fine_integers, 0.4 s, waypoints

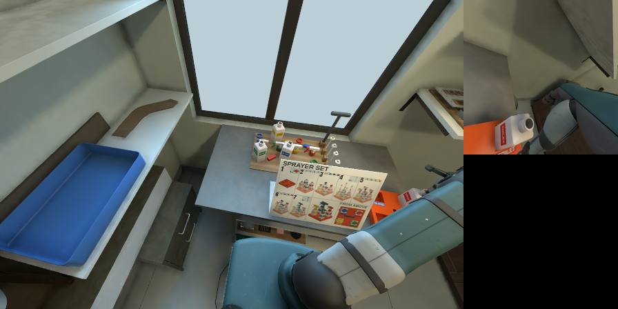R 505 -598 183, -2 -5 -100, 63 -77 2, 71, tips 15 -12 123, 16 105 124, 6 43 79. Base. Camera 14 187 855, 60 11 -79, 19 -98 0
50470,-59774,18330,29233,10402,-575,7056,1497,-1159,12299,1573,10463,12404,617,4331,7873,0,0,0

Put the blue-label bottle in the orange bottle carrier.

50857,-59191,18514,29261,10437,-593,7139,1491,-1260,12257,1542,10529,12375,594,4309,7477,1,0,0
